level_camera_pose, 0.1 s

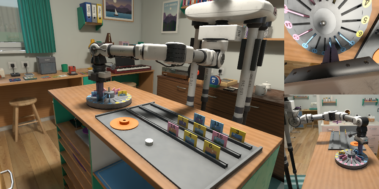R -209 272 892, -1 100 -1, 87 0 -49, 2. Base. Camera 336, 1 29 96, 100 -2 0
R448568473499600499587500451002 B500500500

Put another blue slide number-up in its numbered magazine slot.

R448570473499600499587500451000
